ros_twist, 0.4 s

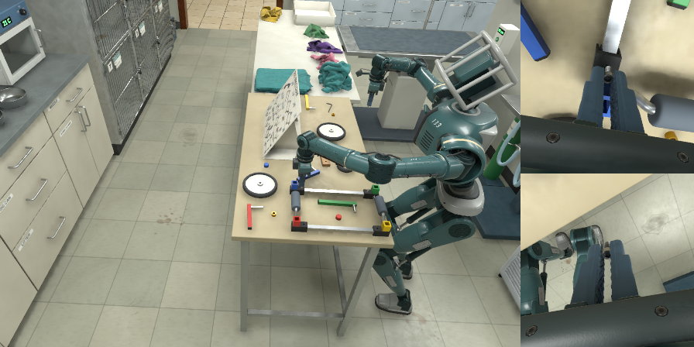R 361 -299 995, 0 0 -100, -2 -100 0, 8. L 571 259 882, -2 3 -100, -25 97 3, 8. Base. Camera 450 1370 1882, 20 -73 -66, -96 -29 4

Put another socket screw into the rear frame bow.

right_twist: {linear: {x: 0.000, y: 0.000, z: 0.000}, angular: {x: 0.00, y: 0.00, z: 0.00}}
right_gripper: {position: 0.000}
left_twist: {linear: {x: 0.000, y: 0.000, z: -0.010}, angular: {x: 0.00, y: 0.00, z: 0.00}}
left_gripper: {position: 0.000}
cmd_vel: {linear: {x: 0.000, y: 0.000}, angular: {z: 0.000}}
